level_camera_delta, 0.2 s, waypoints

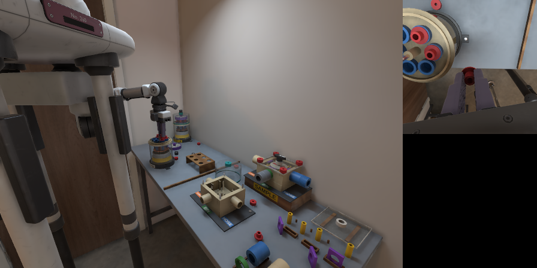R -207 280 884, 0 100 0, 73 0 -68, 14. Base. Camera 491, -1 31 95, 100 2 0

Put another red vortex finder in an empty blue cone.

R437503574500507500496 B500500500
